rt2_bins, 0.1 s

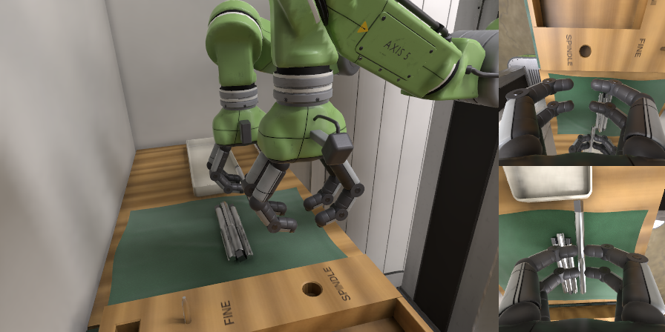R 510 106 50, -1 -1 -100, -100 2 1, 6, tips 18 -12 130, 18 10 130, -18 11 130, -18 -11 130. L 478 291 92, 0 0 -100, 100 0 0, 22, tips 18 19 131, 18 -19 130, -18 -19 130, -18 19 130. Base. Camera 599 606 314, -18 -90 -40, -98 21 -5

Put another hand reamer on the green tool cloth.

0 136 139 126 128 128 129 255 128 128 128 128 128 128 128 128 128 128 128 128 128 128 128 128 128 128 210 128 128 128 128 128 128 128 128 128 128 128 128 128 128 128
